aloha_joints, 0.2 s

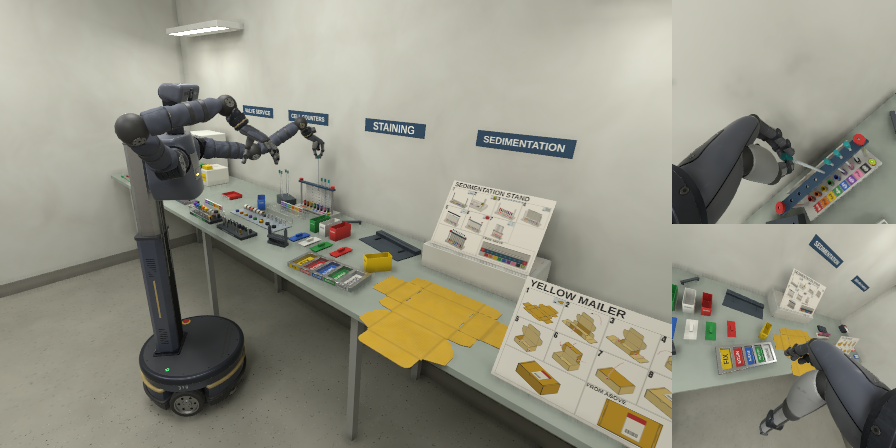R joints 9 120 21 118 109 -69 37, 425 -332 496, 0 0 -100, 100 0 0, 96, tips 15 -12 123, 21 106 124, 4 106 125, -13 107 122, -28 104 102. L joints 74 34 -25 55 23 -88 23, 716 462 362, 2 3 -100, -87 -48 -3, 4, tips 13 -36 125, 24 -54 125, 7 -57 126, -10 -41 61, -21 -40 55. Torso joints 778. Base. Camera 512 -1730 777, 14 92 -36, 99 -14 2
[1.300, 0.585, -0.443, 0.966, 0.400, -1.529, 0.395, 0.05, 0.013, -0.036, 0.125, 0.024, -0.054, 0.125, 0.007, -0.057, 0.126, -0.010, -0.041, 0.061, -0.021, -0.040, 0.055, 0.155, 2.090, 0.359, 2.065, 1.902, -1.202, 0.645, 1.00, 0.015, -0.012, 0.123, 0.021, 0.106, 0.124, 0.004, 0.106, 0.125, -0.013, 0.107, 0.122, -0.028, 0.104, 0.102, 0.778, 0.000, 0.000, 0.000]

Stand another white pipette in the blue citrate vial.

[1.218, 0.594, -0.431, 0.999, 0.400, -1.484, 0.419, 0.00, 0.014, -0.041, 0.123, 0.023, -0.051, 0.124, 0.007, -0.054, 0.126, -0.010, -0.041, 0.061, -0.021, -0.040, 0.055, 0.156, 2.089, 0.358, 2.065, 1.901, -1.202, 0.645, 1.00, 0.015, -0.012, 0.123, 0.021, 0.106, 0.124, 0.004, 0.106, 0.125, -0.013, 0.107, 0.122, -0.028, 0.104, 0.102, 0.778, 0.000, 0.000, 0.000]
